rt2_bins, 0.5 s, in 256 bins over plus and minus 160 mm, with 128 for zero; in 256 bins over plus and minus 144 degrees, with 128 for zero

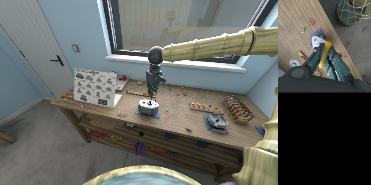R 603 -156 243, 0 0 -100, -31 95 0, 14. Base. Camera 136 -12 617, 78 -10 -62, -13 -99 0

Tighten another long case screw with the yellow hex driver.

0 139 153 128 128 128 180 255 128 128 128
